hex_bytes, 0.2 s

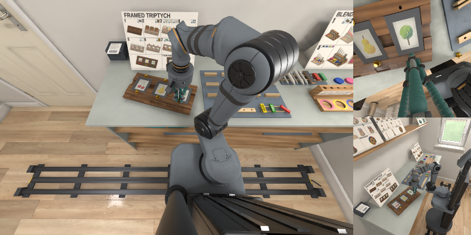R 15 503 374, 0 100 0, 97 0 23, 13. Base. Camera 564, 0 89 47, 100 0 0

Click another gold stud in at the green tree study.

7FB7F7804800800800F2A800800800
